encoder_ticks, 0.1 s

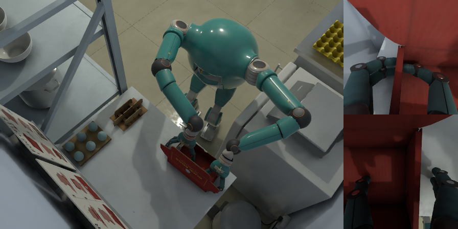R joints 140 19 -97 61 -81 78 -15, 600 107 20, 29 -6 -95, -8 -100 4, 126, tips 0 -76 145, 12 74 146, -12 74 147. L joints 134 86 -115 109 -134 39 -14, 682 303 23, 78 -3 -62, -7 -100 -4, 6, tips 0 10 127, 12 -13 130, -12 -12 131. Torso joints 329. Base. Camera 1053 287 1376, -40 -21 -89, -53 84 4
3644,2262,947,2739,1126,2939,1872,126,0,-76,145,12,74,146,-12,74,147,3578,3026,744,3285,523,2489,1888,6,0,10,127,12,-13,130,-12,-12,131,329,0,0,2048

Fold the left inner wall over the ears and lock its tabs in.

3639,2241,938,2710,1126,2955,1858,118,0,-68,148,12,74,146,-12,74,146,3548,3021,750,3282,472,2479,1929,0,0,9,127,12,-11,130,-12,-9,130,328,0,0,2048
